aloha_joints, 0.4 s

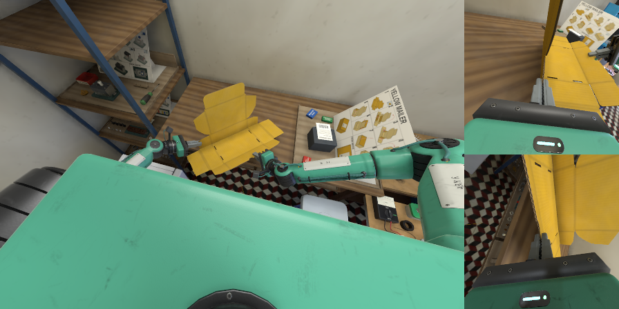R joints 71 29 -126 111 -19 -45 14, 494 -1 109, 58 59 -57, 41 39 82, 2. L joints -14 42 -9 99 109 -37 -71, 496 298 96, 59 -72 -37, -72 -68 17, 2. Torso joints 805. Base. Head 15 61. Camera 117 18 777, 46 12 -88, 26 -97 0
[-0.236, 0.737, -0.159, 1.732, 1.897, -0.642, -1.239, 0.02, 1.236, 0.504, -2.197, 1.942, -0.332, -0.777, 0.238, 0.02, 0.805, 0.000, 0.000, 0.000, 0.260, 1.069]

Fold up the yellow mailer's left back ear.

[-0.297, 0.692, -0.142, 1.794, 1.774, -0.549, -1.450, 0.00, 1.277, 0.466, -2.226, 1.932, -0.212, -0.775, 0.201, 0.00, 0.805, 0.000, 0.000, 0.000, 0.260, 1.068]
